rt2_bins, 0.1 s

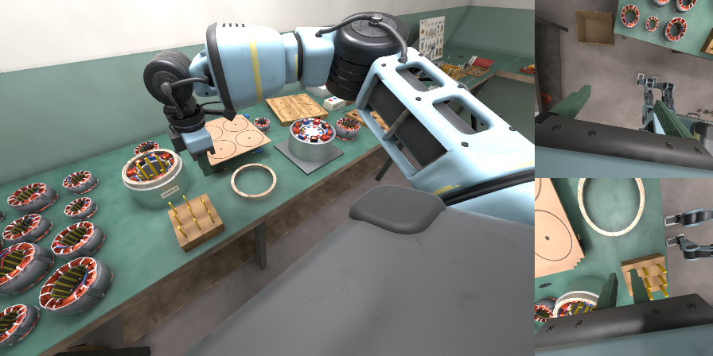R 546 -108 147, 0 0 -100, -100 5 0, 23. L 279 432 434, 0 0 -100, 0 -100 0, 110. Base. Head -36 48. Camera 193 -46 465, 54 -39 -74, -59 -81 0

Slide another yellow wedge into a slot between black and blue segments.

0 127 143 126 128 127 130 202 128 128 128 128 128 128 0 128 128 128 128 128
